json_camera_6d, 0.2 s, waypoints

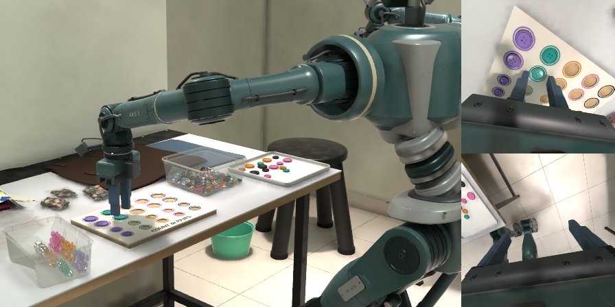R 416 -203 2024, -1 96 28, 78 -17 60, 110. L -249 121 1559, -1 96 30, 39 -27 88, 35. Base. Camera 602, 1 -96 -29
{"right": {"position": [0.416, -0.203, 2.024], "rotation": [-0.621, -0.230, 0.749, 0.784, -0.168, 0.598], "gripper": 0.110}, "left": {"position": [-0.249, 0.121, 1.559], "rotation": [-0.923, -0.120, 0.367, 0.386, -0.270, 0.882], "gripper": 0.035}, "base": [0.000, 0.000, 0.000]}

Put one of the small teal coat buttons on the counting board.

{"right": {"position": [0.416, -0.203, 2.024], "rotation": [-0.621, -0.230, 0.749, 0.784, -0.168, 0.598], "gripper": 0.110}, "left": {"position": [-0.223, 0.100, 1.561], "rotation": [-0.912, -0.127, 0.390, 0.410, -0.267, 0.872], "gripper": 0.027}, "base": [0.000, 0.000, 0.000]}
